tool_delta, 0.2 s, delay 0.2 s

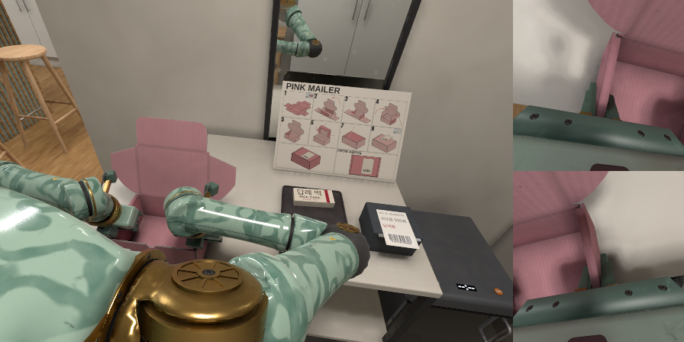R -103 574 435, 5 91 41, 99 0 -12, 9. L -302 573 459, 6 91 42, 99 0 -12, 10. Base. Camera 597, 3 63 78, 100 -5 0

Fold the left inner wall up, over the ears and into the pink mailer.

R502500500500501500491 L501499501499500501499 B500500500
